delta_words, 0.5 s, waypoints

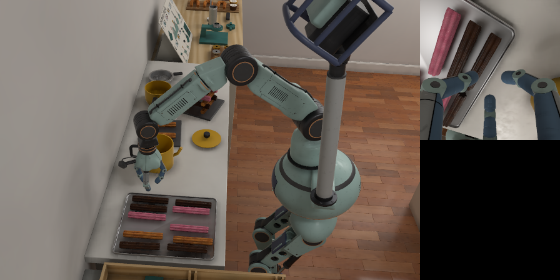R -163 1104 1121, 1 100 0, 8 0 100, 38, tips 0 -28 147, 24 14 146, -23 13 146. Base. Camera 2036, 3 63 78, 100 -5 0

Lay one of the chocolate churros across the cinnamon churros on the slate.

R down 19 near 11 tipaway 0 open 1t500500500i499500500m500499500 B500500500
